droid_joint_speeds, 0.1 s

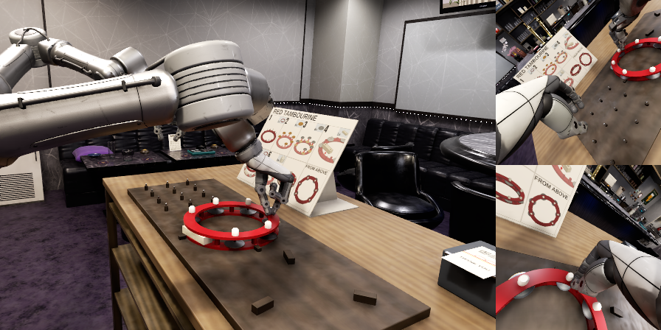R joints 98 41 -90 81 -111 75 -95, 715 -81 64, -2 -1 -100, 94 -34 -1, 0, tips 17 42 134, 19 53 134, 7 48 68, -12 47 60. L joints 118 92 -109 135 80 -49 52, 560 275 194, 0 0 -100, -94 34 0, 27, tips 15 -29 134, 25 -72 135, 6 -72 135, -11 -44 71. Torso joints 584. Camera 283 -794 376, 44 87 -24, 89 -45 3

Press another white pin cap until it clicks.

[0.00, 0.00, 0.00, 0.00, 0.00, 0.00, 0.00, 1.00, -0.010, -0.060, 0.018, -0.013, 0.063, 0.032, 0.000, 0.011, -0.023, 0.000, 0.009, -0.020, 0.00, 0.00, 0.00, 0.00, 0.00, 0.00, 0.00, 0.74, 0.000, 0.000, 0.000, 0.000, 0.000, 0.000, 0.000, 0.000, 0.000, 0.000, 0.000, 0.000, 0.000]
